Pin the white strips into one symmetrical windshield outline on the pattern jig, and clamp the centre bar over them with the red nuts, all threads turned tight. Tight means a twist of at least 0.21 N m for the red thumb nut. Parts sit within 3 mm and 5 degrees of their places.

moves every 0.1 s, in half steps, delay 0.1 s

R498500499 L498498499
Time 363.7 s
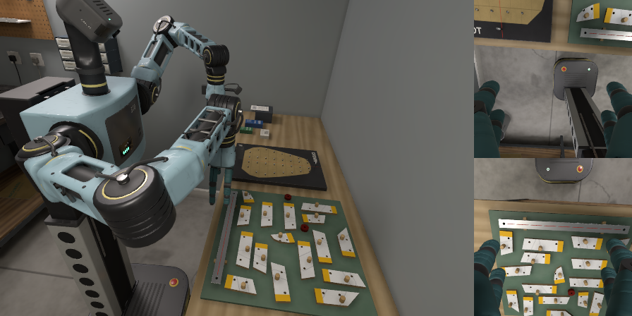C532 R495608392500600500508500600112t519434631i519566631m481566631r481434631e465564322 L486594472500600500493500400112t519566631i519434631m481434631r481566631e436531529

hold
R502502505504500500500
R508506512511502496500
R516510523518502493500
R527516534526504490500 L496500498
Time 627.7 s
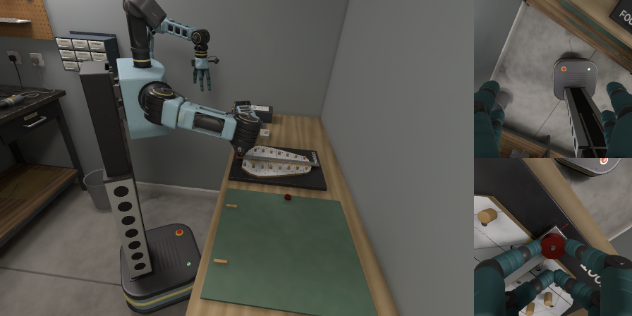C532 R516653513506600505440500580021t518482630i519519631m481506627r481495626e510587434 L463594577500600500538500408112t519566631i519434631m481434631r481566631e392531606

R501498492500558500500
hold
hold
hold
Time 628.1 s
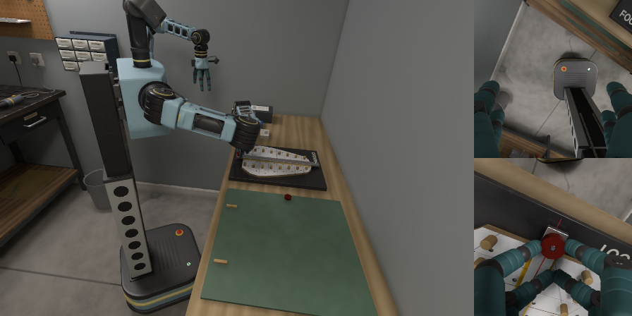C532 R517653511508600503470500595021t518482630i519519631m481506627r481495626e510589434 L463594577500600500538500408112t519566631i519434631m481434631r481566631e392531606

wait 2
Rt500512496i500482493m500493497r500507497
R497498501500496500500t500504499i500494498m500498499r500502499
R497498501500490500500t500499500i500501500m500501500r500499500e503490503
R497498503500480500500t500497500i500503500m500503500r500497500
R496498505500458500500t500496500i500505500m500505500r500495500
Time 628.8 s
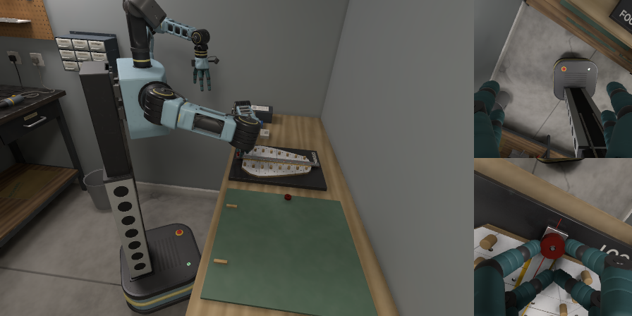C532 R517653512508600503468500595023t518480631i519519631m481507627r481494627e510588434 L463594577500600500538500408112t519566631i519434631m481434631r481566631e392531606

R492496508500434500500t500493500i500507500m500513502r500487502
R490496509500404500500i500504500m500514503r500486503
R485496509500382500500t500498500m500512503r500487503
R483496508500368500500m500508502
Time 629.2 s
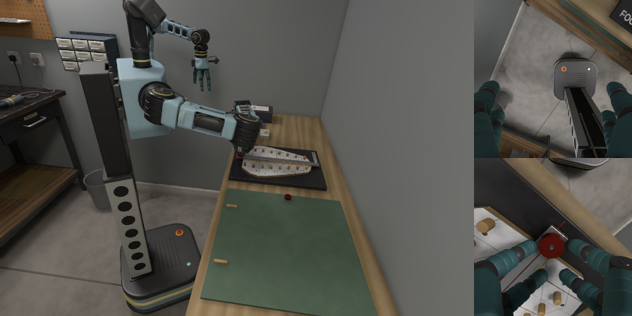C532 R516653513506600505438500579036t518474631i519525631m481517629r481484628e511587434 L463594577500600500538500408112t519566631i519434631m481434631r481566631e392531606

R482496507500364500500r500495501
R479496502500362500500r500497501
R478498499500362500500e503486503
R478498495502362501500
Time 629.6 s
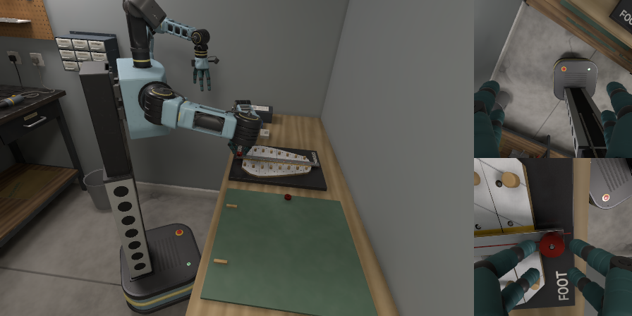C532 R513652514501600508401500512035t518474631i519525631m481524631r481476630e511586434 L463594577500600500538500408112t519566631i519434631m481434631r481566631e392531606

R480498491502362501500
R483498488500362500500
R485500485500362500500
R488500482500364500500
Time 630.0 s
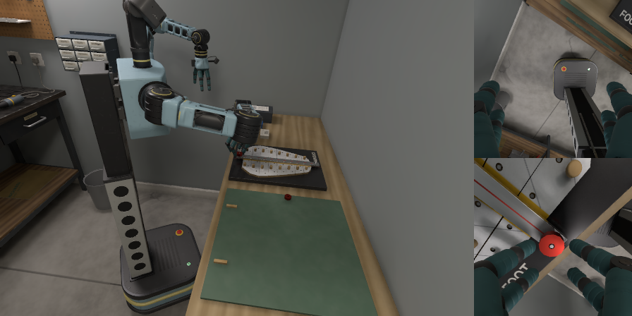C532 R509652513494600506430500429035t518474631i519525631m481525631r481475631e511584435 L463594577500600500538500408112t519566631i519434631m481434631r481566631e392531606

R491500481500364500500
R496498479500362500500
R499498478500362500500e502488505
R503498479502362501500e502486505
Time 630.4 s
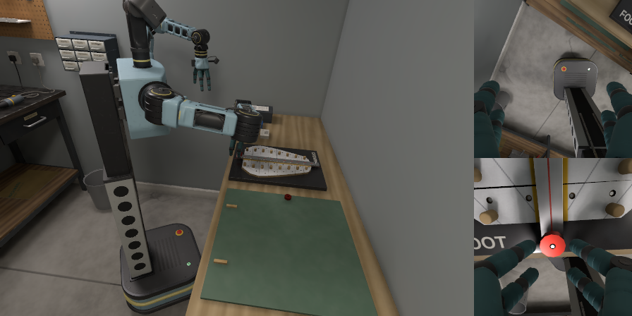C532 R508652510492600499503499400035t518474631i519525631m481525631r481475631e511583435 L463594577500600500538500408112t519566631i519434631m481434631r481566631e392531606

R506500481500362500500e502486505
R510500483500362500500e502488505
R514498484500362500500
R516498488500362500500
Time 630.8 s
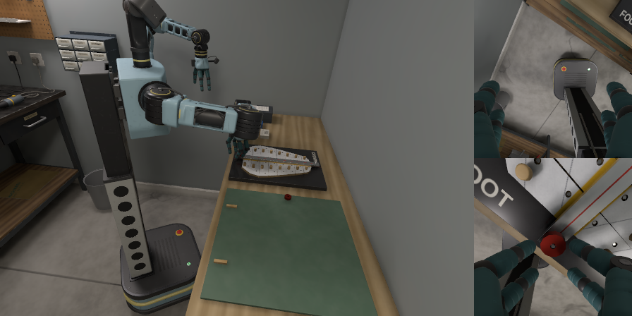C532 R509652507495600494575500433035t518474631i519525631m481525631r481475631e512580436 L463594577500600500538500408112t519566631i519434631m481434631r481566631e392531606

R517498492500362500500
R519500497500364500500
R517500501500364500500
R518500504500362500500
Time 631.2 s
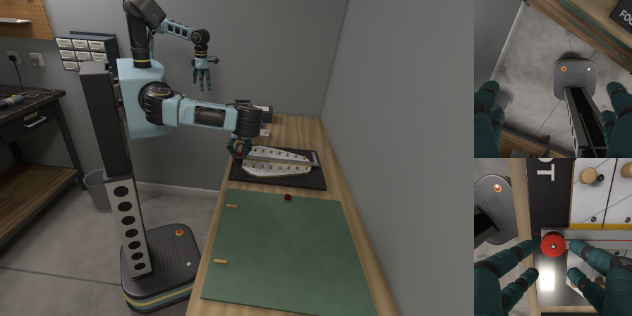C532 R512652506500600492600500498035t518474631i519525631m481525631r481475631e512579436 L463594577500600500538500408112t519566631i519434631m481434631r481566631e392531606

R515498507500366500500
R512498508500384500500
R508498508500410500500e501488503
R505498504500444500500
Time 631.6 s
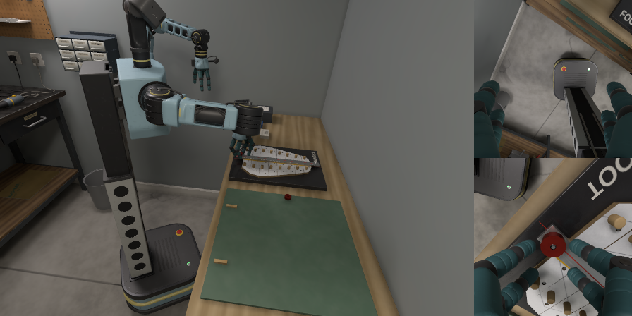C532 R515652507506600494573500569035t518474631i519525631m481525631r481475631e512578436 L463594577500600500538500408112t519566631i519434631m481434631r481566631e392531606

hold
R500500500
hold
hold
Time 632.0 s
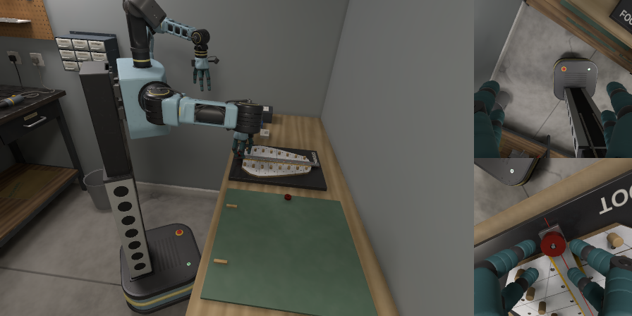C532 R516652508507600495554500584035t518474631i519525631m481525631r481475631e512577436 L463594577500600500538500408112t519566631i519434631m481434631r481566631e392531606

hold
R498502499t500511500i500490500m500491500r500510500
R498504499t500503499i500495499m500495499r500505499
R499504497500502500500t500503500i500497500m500497500r500503500
R499502497501504498500m500496500r500504500
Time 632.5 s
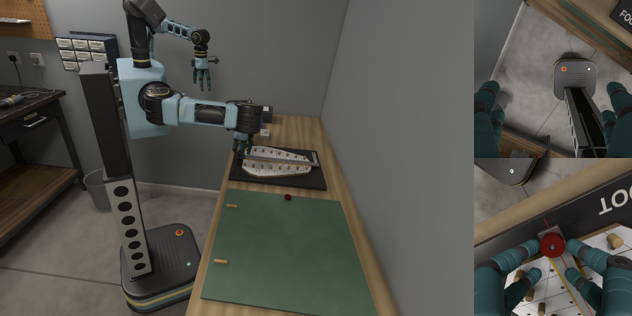C532 R516653508507600495554500584026t518479631i519521631m481520630r481480631e512577437 L463594577500600500538500408112t519566631i519434631m481434631r481566631e392531606

R497502497501512498500t500499501
R495500496500524500500i500501500
R492500492500548500500t500504499i500494499m500496499r500505499
R491498491500574500500t500511496i500485495m500488495r500512495
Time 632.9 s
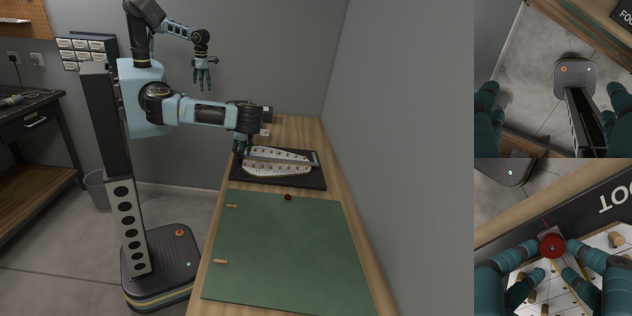C532 R516653507507600495561500579028t518477631i519522631m481517631r481484631e512578436 L463594577500600500538500408112t519566631i519434631m481434631r481566631e392531606

R485500489500604500500t500516494i500477491m500480491r500520491
R483500490500626500500i500478491
R480498491500642500500t501514496i500478491
R478498495500648500500
